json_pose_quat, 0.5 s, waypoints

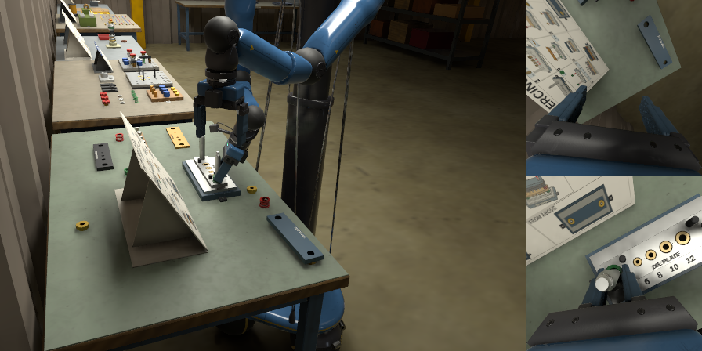R 357 -152 64, 21 -41 -89, -89 -45 -1, 29. L 638 -3 326, 0 0 -100, 0 100 0, 94. Base. Camera 1475 423 691, -84 -32 -44, -38 93 5
{"right": {"position": [0.357, -0.152, 0.064], "rotation": [0.122, 0.826, -0.512, 0.202], "gripper": 0.029}, "left": {"position": [0.638, -0.003, 0.326], "rotation": [0.001, 0.000, 1.000, 0.000], "gripper": 0.094}, "base": [0.000, 0.000, 0.000]}

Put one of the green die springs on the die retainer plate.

{"right": {"position": [0.356, -0.151, 0.063], "rotation": [0.123, 0.827, -0.512, 0.197], "gripper": 0.040}, "left": {"position": [0.639, -0.003, 0.326]}}
